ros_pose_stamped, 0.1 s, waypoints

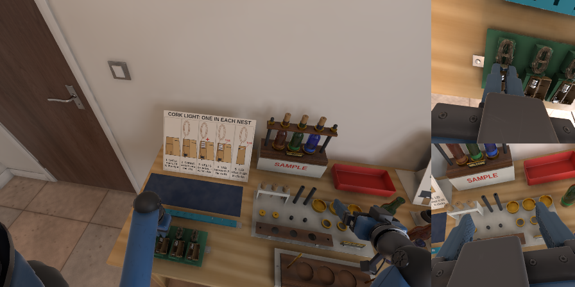R 453 -328 303, 82 0 -57, 0 -100 0, 94. L 368 268 59, 0 0 -100, 0 -100 0, 11. Base. Camera 109 15 866, 67 12 -73, 18 -98 0
right_pose: {position: {x: 0.4527, y: -0.3280, z: 0.3030}, orientation: {x: -0.887, y: 0.001, z: -0.461, w: 0.000}}
right_gripper: {position: 0.0940}
left_pose: {position: {x: 0.3679, y: 0.2676, z: 0.0589}, orientation: {x: 1.000, y: 0.002, z: -0.001, w: 0.002}}
left_gripper: {position: 0.0107}
base: {forward: 0.0000, left: 0.0000, turn_left: 0.000}

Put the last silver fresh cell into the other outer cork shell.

right_pose: {position: {x: 0.4523, y: -0.3282, z: 0.3032}, orientation: {x: -0.888, y: 0.001, z: -0.459, w: -0.002}}
left_pose: {position: {x: 0.3467, y: 0.2673, z: 0.0592}, orientation: {x: 1.000, y: 0.003, z: 0.002, w: 0.003}}
left_gripper: {position: 0.0090}
base: {forward: 0.0004, left: 0.0000, turn_left: 0.000}
